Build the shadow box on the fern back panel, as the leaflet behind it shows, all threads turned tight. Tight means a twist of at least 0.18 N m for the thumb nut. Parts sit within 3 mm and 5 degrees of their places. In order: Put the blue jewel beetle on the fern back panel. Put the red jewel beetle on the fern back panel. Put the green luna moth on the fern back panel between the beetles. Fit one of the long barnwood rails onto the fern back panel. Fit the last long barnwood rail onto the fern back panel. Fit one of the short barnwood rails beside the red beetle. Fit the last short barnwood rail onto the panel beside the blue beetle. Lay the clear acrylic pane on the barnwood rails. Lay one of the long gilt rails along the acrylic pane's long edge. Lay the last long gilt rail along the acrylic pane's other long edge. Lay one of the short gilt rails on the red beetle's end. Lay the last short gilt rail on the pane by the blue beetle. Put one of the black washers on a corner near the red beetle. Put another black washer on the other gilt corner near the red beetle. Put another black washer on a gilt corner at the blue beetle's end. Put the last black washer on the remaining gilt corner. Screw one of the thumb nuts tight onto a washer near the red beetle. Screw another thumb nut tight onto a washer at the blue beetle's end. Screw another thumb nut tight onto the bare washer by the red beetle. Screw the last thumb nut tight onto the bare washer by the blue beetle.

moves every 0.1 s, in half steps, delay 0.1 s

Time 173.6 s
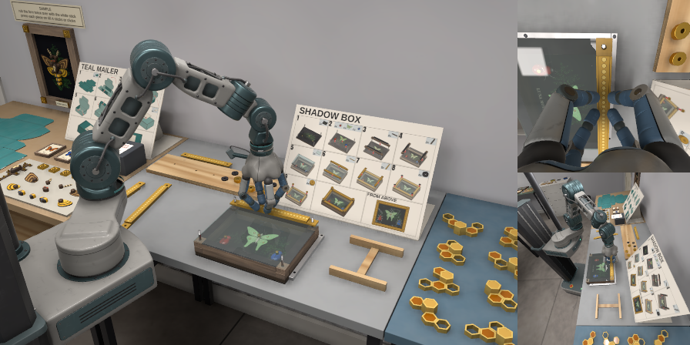C529 R496693556501600500596499529025t500478655i522500655m500522655r477500655e438588540

hold
R500504500
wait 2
R500502500t500505498i489500495m500490495r510500495
Rt500495501i502500500m500503500r498500500
Rt500489502i511500502m500512502r489500502
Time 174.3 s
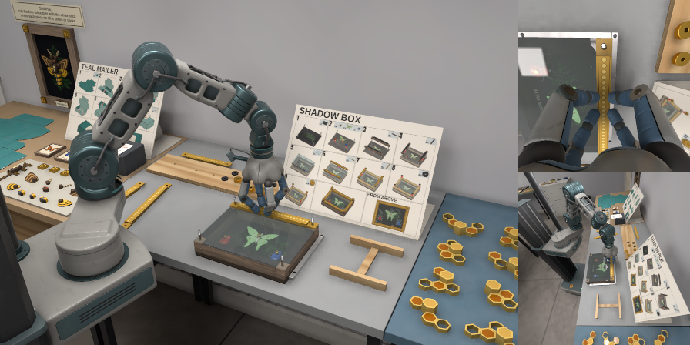C529 R496694556500600500596500529025t500478655i522500655m500522655r477500655e438588540

R500498500t500487502i513500502m500514502r487500502
R497476501i514500502m500511502r488500502
R490452504500498500500i506500501m500505501r495500501
R453454515500492500500t500499500i501500500
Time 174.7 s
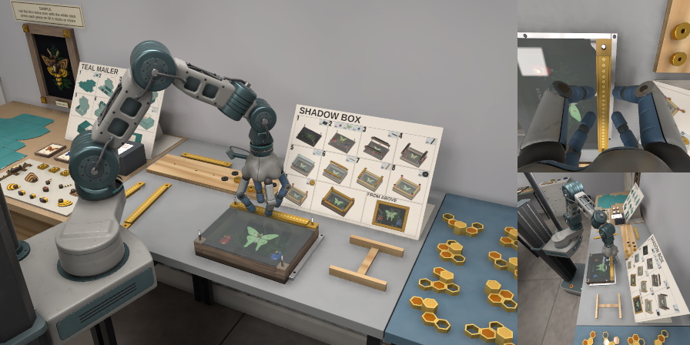C529 R496690556501600500596499529050t500465657i535500657m500534657r465500657e437588540

R413470527500482500500t500501500i499500500
R385484538500462500500r501500500
R377494538499444502500
R374500539499432502500
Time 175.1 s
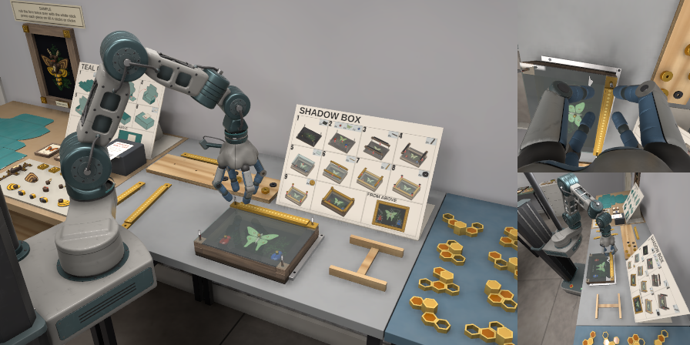C529 R477685562501600500588499548050t500466657i535500657m500535657r465500657e422581540

R374500539499426502500
R374500539499424502500
R376500540499424502500
R376500540499424502500
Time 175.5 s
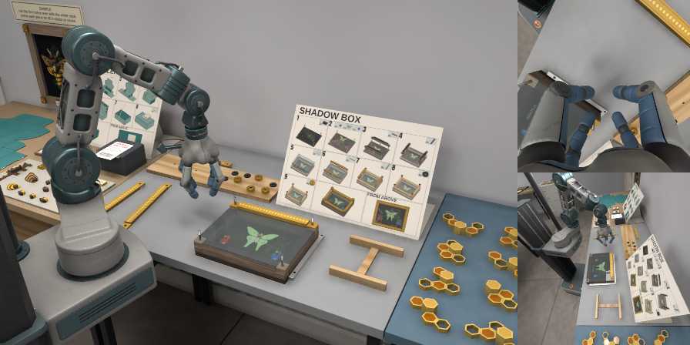C529 R451685571501600500551500586050t500466657i535500657m500535657r466500657e404577538

R374500539499424502500
R376502540500424500500e432500486
R378502539500426500500
R386506536499430502500
